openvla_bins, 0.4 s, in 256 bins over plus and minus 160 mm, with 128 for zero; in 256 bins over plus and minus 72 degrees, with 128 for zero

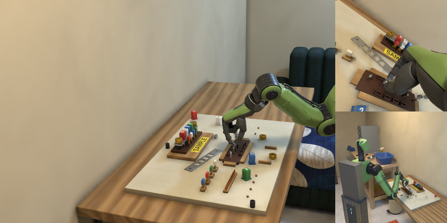R 219 97 1440, 5 93 37, -89 -13 44, 2, tips 15 33 125, 16 57 126, 6 44 69, -10 41 61. Base. Camera 1491, -5 -94 -34

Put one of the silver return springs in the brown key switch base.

127 130 128 128 128 128 0 128 128 128 128 128 128 128 128 128 128 128 128 128 128 128
